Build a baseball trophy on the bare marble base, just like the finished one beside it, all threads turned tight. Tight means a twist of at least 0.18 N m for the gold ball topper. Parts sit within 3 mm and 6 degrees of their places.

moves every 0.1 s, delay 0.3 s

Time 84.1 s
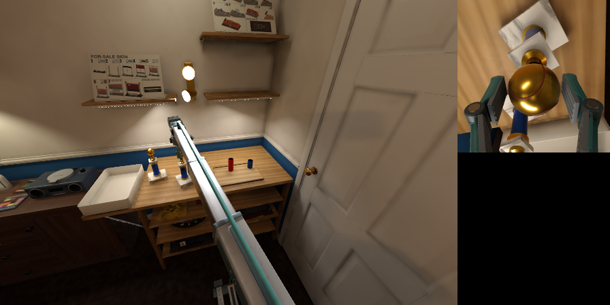C530 R418638475500600500514500401060e429586454

R500500500500425500500
R500500500500426500500
R500499500500426500500
R500499500500438500500
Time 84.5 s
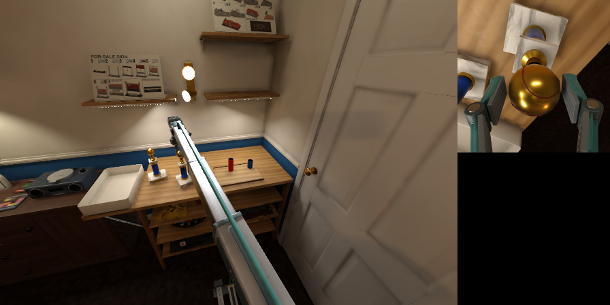C530 R418638475500600500583500444060e429586454

R500500500500460500500
hold
hold
R500500500500498500460
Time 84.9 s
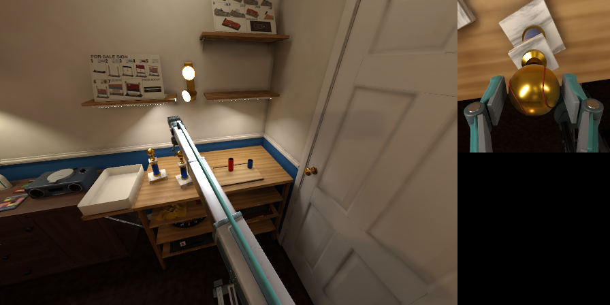C530 R418638475500600500599500517060e429586454

R500500500500499500460
R500500500500500500460
R500500500500500500460
R500500500500500500490
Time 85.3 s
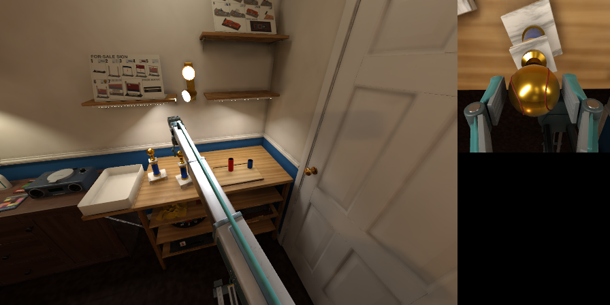C530 R418638475500600500596500527059e429586454

R500500500500500500490
R500500500500513500490
R500500500500535500500
R500500500500556500500
